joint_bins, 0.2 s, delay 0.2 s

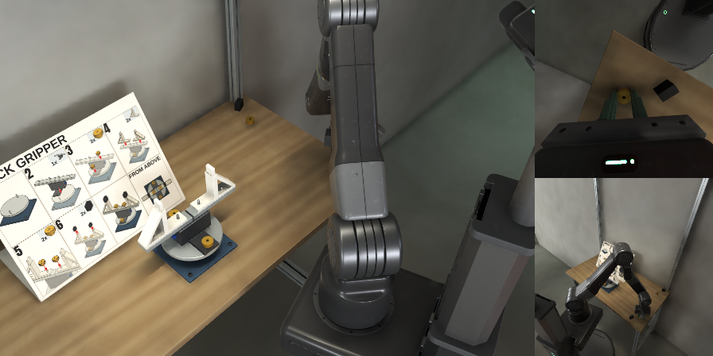R joints 57 50 98 0 33 -71, 246 -415 20, 0 0 -100, -24 97 0, 23. Torso joints 498. Base. Camera -84 702 1131, 31 -63 -71, -90 -44 0

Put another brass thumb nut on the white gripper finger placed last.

108 109 136 128 139 92 0 128 128 128 128
